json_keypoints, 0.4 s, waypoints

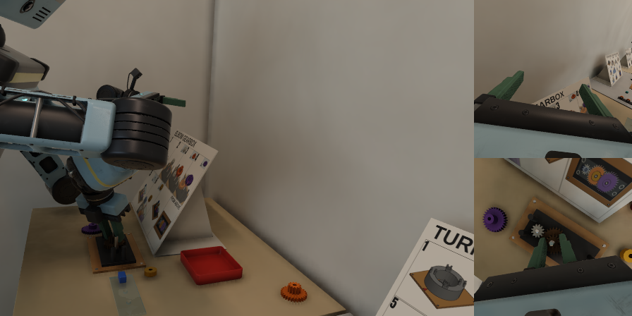R 354 47 45, 24 32 -91, 80 -60 0, 26. L 515 264 348, 84 -53 -6, -54 -82 -18, 110. Base. Camera 367 -894 428, 29 94 -19, 96 -28 7
{"right": {"points": [325.1, 8.3, 154.2, 336.2, 61.1, 44.6, 372.7, 33.5, 44.5]}, "left": {"points": [414.3, 328.2, 355.6, 480.6, 210.4, 336.5, 550.3, 317.7, 359.9]}, "base": [0.0, 0.0, 0.000]}

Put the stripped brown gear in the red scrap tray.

{"right": {"points": [325.1, 7.7, 193.6, 338.7, 58.6, 83.9, 370.3, 34.7, 83.9]}, "left": {"points": [414.4, 328.4, 355.4, 480.7, 210.6, 336.4, 550.4, 317.9, 359.7]}, "base": [-0.1, 0.0, 0.000]}
